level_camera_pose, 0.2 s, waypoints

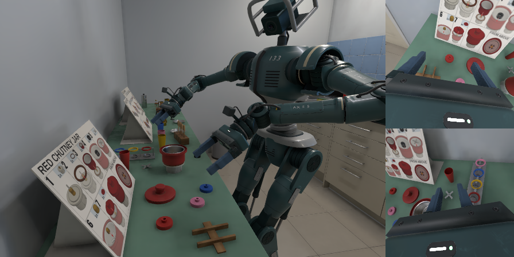R -175 258 1039, -67 57 -47, -56 1 83, 36. L 32 262 594, -78 58 -24, -30 0 96, 110. Base. Camera 463, 0 27 96, 100 0 0
R456565510433557453444501583036 L508565398422558476470500596110 B500500500

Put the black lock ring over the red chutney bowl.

R456565510433557453443501582036 L508565398421557477471500596110 B504437436
